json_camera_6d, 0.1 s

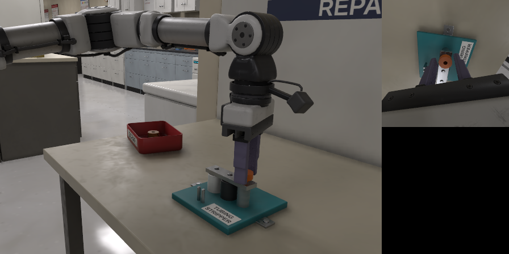R 93 76 560, -2 96 26, -51 22 -83, 36. Camera 292, 2 -96 -26
{"arm": {"position": [0.093, 0.076, 0.560], "rotation": [0.861, 0.150, -0.486, -0.508, 0.217, -0.833], "gripper": 0.036}}

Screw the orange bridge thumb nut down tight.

{"arm": {"position": [0.093, 0.076, 0.560], "rotation": [0.999, 0.025, -0.021, -0.027, 0.267, -0.963], "gripper": 0.036}}
